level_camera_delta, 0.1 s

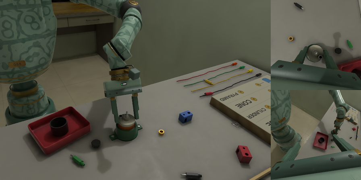R -381 191 448, 52 66 54, 86 -41 -32, 110. L -6 416 484, 18 86 -48, -95 1 -33, 54. Base. Camera 484, 3 54 84, 100 -5 0

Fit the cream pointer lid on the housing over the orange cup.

R500500500 L499500500500500500513 B500500500
